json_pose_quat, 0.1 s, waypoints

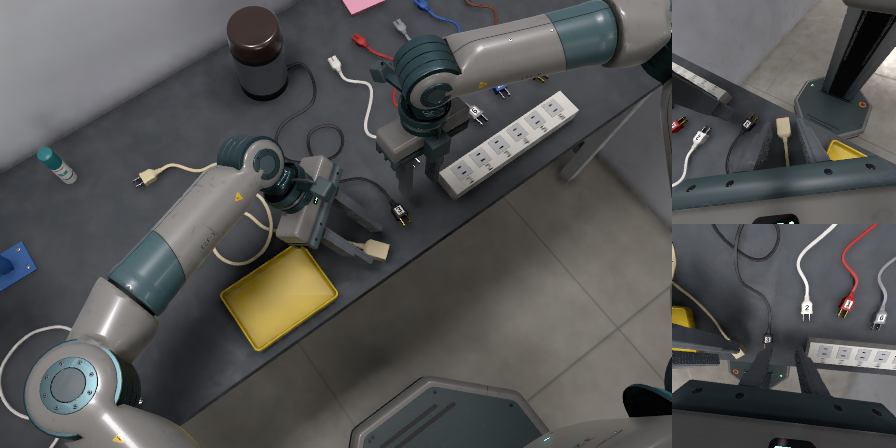R 530 -185 74, -15 1 -99, -5 -100 0, 41. L 501 -62 51, -52 -40 -75, -62 79 0, 46. Camera 292 141 944, 28 -19 -94, -58 -82 -1
{"right": {"position": [0.530, -0.185, 0.074], "rotation": [0.003, -0.997, 0.026, 0.076], "gripper": 0.041}, "left": {"position": [0.501, -0.062, 0.051], "rotation": [0.331, 0.305, -0.886, 0.114], "gripper": 0.046}}

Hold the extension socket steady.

{"left": {"position": [0.498, -0.066, 0.035]}}
